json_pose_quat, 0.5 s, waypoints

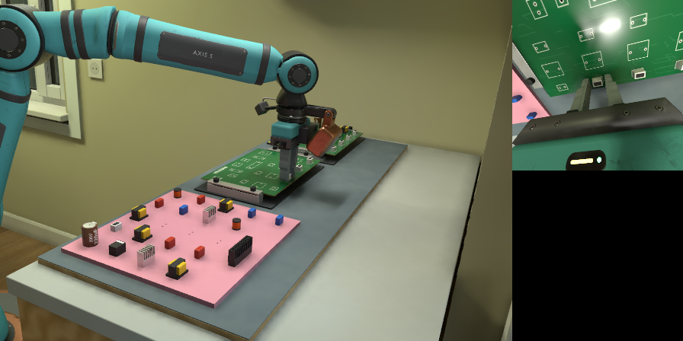R 735 308 52, 0 0 -100, 14 99 0, 27. Camera 975 -674 409, -29 90 -33, 95 32 5
{"arm": {"position": [0.735, 0.308, 0.052], "rotation": [0.000, -0.071, -0.997, 0.002], "gripper": 0.027}}

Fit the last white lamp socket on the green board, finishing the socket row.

{"arm": {"position": [0.735, 0.307, 0.061]}}
